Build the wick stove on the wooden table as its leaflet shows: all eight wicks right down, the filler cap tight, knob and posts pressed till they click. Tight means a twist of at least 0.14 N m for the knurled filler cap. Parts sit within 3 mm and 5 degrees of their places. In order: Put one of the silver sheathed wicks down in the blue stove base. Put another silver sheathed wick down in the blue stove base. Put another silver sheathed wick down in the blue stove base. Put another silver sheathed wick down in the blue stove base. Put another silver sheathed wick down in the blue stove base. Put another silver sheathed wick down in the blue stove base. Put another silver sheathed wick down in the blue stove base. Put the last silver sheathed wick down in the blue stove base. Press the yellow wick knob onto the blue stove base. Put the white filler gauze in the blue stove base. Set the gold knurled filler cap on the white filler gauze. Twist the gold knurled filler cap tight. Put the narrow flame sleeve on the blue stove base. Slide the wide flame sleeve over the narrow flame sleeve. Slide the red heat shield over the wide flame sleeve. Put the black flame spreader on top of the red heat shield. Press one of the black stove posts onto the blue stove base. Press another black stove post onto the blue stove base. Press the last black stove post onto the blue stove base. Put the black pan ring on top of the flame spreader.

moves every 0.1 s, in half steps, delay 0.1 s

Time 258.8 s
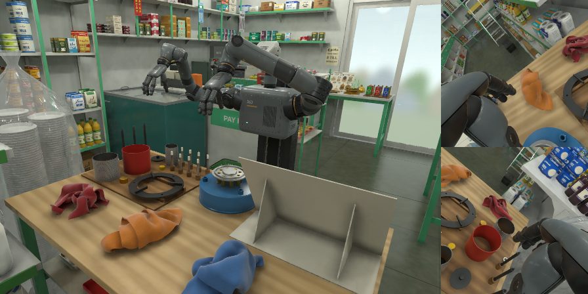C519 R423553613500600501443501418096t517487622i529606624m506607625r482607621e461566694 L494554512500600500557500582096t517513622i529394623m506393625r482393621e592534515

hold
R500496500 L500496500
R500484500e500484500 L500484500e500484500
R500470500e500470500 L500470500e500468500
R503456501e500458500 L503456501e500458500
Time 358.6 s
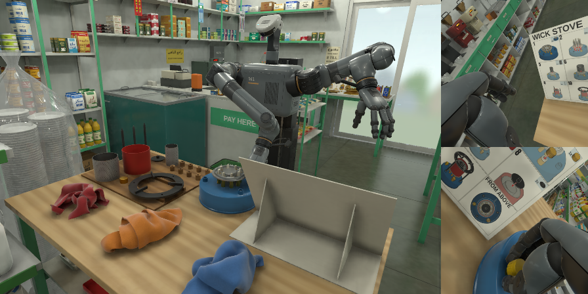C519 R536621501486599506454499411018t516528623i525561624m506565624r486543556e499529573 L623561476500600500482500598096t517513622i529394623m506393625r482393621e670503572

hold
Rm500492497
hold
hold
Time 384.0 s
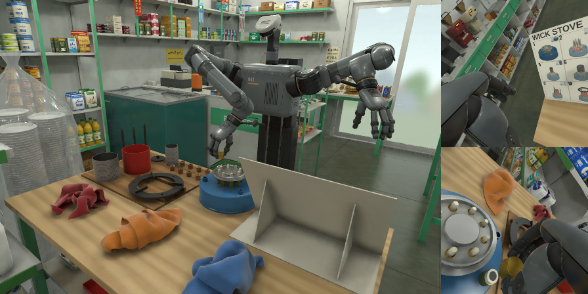C519 R502604526491599513418500442027t517525623i526569624m506568624r486543556e474510588 L623561475500600500482500598096t517513622i529394623m506393625r482393621e670503572

R501546502
R500536500
R500526500
R501518502
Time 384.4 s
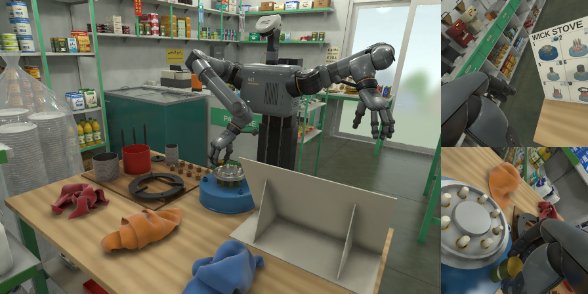C519 R502613526491599513418500442027t517525623i526569624m506568624r486543556e475515586 L623561475500600500482500598096t517513622i529394623m506393625r482393621e670503572

R501514502
R500512500500502500500
R496508497500512500500
R496506497500522500500
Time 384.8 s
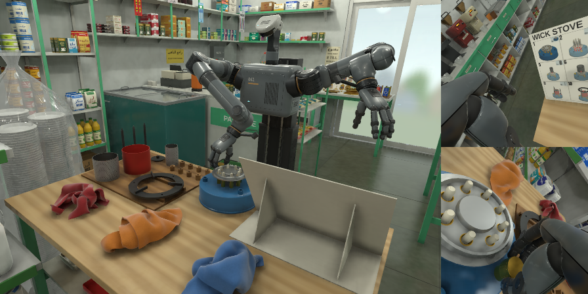C519 R502616526491599513417500444027t517525623i526569624m506568624r486543556e475517584 L623561475500600500482500598096t517513622i529394623m506393625r482393621e670503572

R496506500500528500500
R496502502500528500500
R499498503500528500500
R500500504500528500500
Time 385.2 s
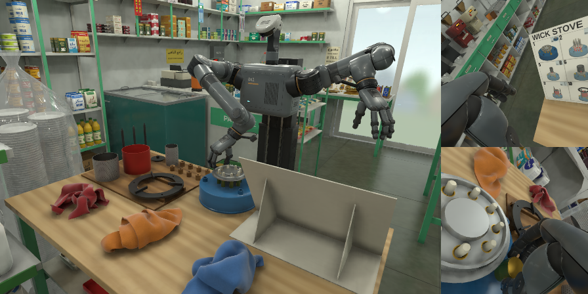C519 R501617526494599515408500462027t516525623i526569624m506568624r486543556e477520583 L623561475500600500482500598096t517513622i529394623m506393625r482393621e670503572

R502500504500526500500
R504498503500526500500
R505498502500528500500
R504500500502528499500
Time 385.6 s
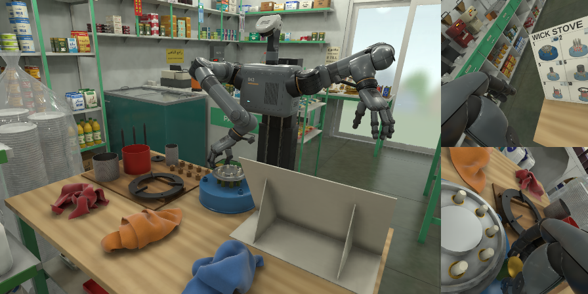C519 R502617526497599515402499482027t517525623i526569624m506568624r486543556e479523581 L623561475500600500482500598096t517513622i529394623m506393625r482393621e670503572

R503500496502526499500t500511498
R501498497500526500500
R500500500499526498500
R498502501499526498500
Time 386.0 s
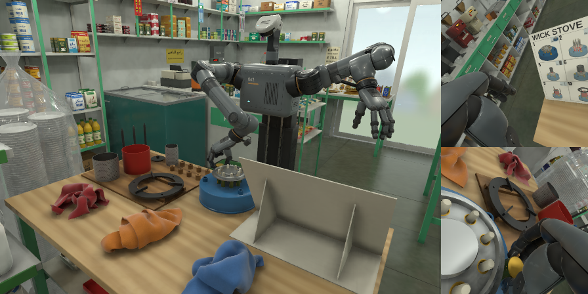C519 R501617526500599516400500502027t516525623i526569624m506569624r486543556e481526579 L623561475500600500482500598096t517513622i529394623m506393625r482393621e670503572

R499502503500516500500
R501502502
hold
hold
R501500502t501506499i500497500m500497499
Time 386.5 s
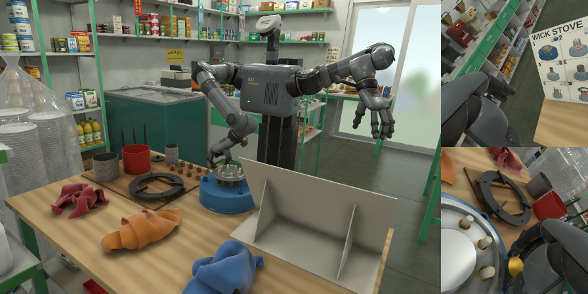C519 R501617526502599516401500512027t516525623i526569624m506569624r486543556e482528579 L623561475500600500482500598096t517513622i529394623m506393625r482393621e670503572

R500498500t499500500i500499500m500499500
Rt500499500i500501500m500501500
R500496500t500498500i500501500m500502500
R500482500t500498500i500502500m500502500
R500470500t500497500i500503500m500503500
R500474504492500502500
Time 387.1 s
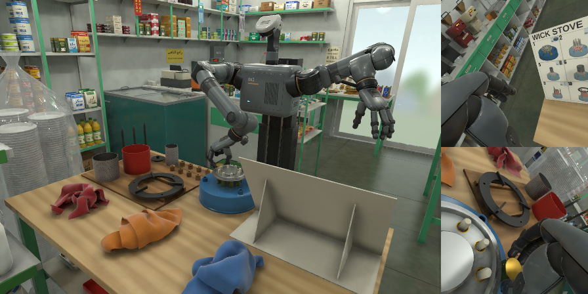C519 R501614526502599516401500512032t515523624i526571624m506571625r486543556e482527579 L623561475500600500482500598096t517513622i529394623m506393625r482393621e670503572

R501486506483500501500t501497500i500501500r500499503
R501488506478500501500r500498506
R503490505481500502500t501499500r500498508
Rr500499506
